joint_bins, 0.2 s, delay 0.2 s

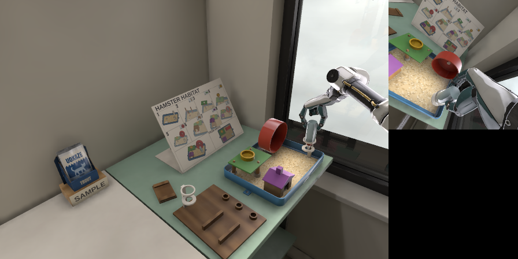R joints 35 61 57 66 -73 -29, 452 -679 173, -4 2 -100, 100 -1 -4, 31, tips 15 22 124, 23 68 125, 7 68 125, -10 43 56, -22 42 51. Torso joints 366. Base. Camera 140 236 689, 63 -59 -50, -71 -70 -7

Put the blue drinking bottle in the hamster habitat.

127 126 126 128 131 126 44 128 128 128 128 128 128 128 128 128 128 128 128 128 128 128 128 128 128 128
